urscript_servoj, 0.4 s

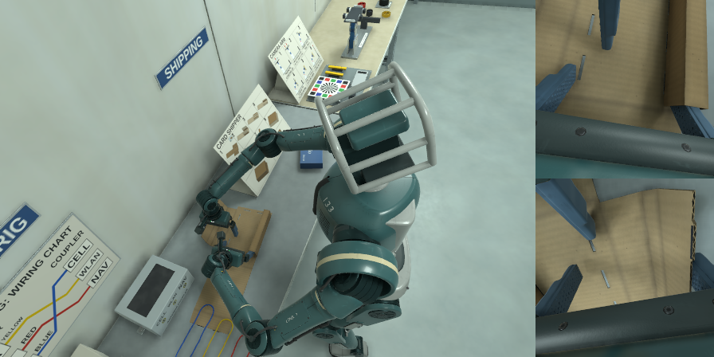R joints 74 13 -97 59 83 -74 -33, 538 -74 26, -3 0 -100, 99 -15 -3, 110. L joints 48 24 -69 74 -85 59 111, 459 -11 17, -12 -70 -70, -98 17 0, 110. Torso joints 435. Base. Camera 107 542 1168, 20 -60 -77, -98 -16 -12
servoj([1.2892, 0.2205, -1.6907, 1.0361, 1.4495, -1.2996, -0.5752]) # right
rq_move(0) # right
servoj([0.8330, 0.4142, -1.2006, 1.2981, -1.4801, 1.0233, 1.9336]) # left
rq_move(0) # left
set_torso([0.435])
set_base([0.000, 0.000, 0.0000])

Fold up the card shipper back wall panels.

servoj([1.2601, 0.2539, -1.7023, 1.1377, 1.4203, -1.2845, -0.4993]) # right
servoj([0.8274, 0.4093, -1.2130, 1.2796, -1.5035, 1.0101, 1.9358]) # left
set_torso([0.434])
set_base([0.000, 0.000, 0.0004])
